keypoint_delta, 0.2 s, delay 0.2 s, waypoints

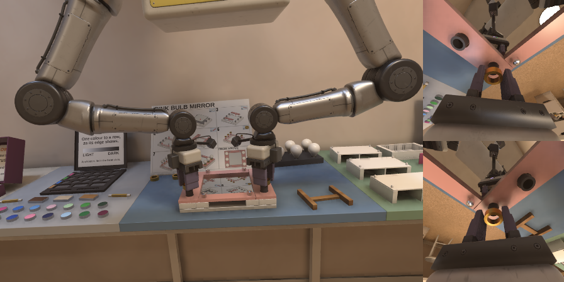R 125 284 669, -1 100 0, 62 0 79, 33. L -89 284 678, 0 100 0, 53 0 -85, 33. Base. Camera 361, -2 24 97, 100 8 0

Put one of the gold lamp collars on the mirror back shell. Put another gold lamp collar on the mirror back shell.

R500506500520499526480499474 L500504502483500527518500472 B500500500
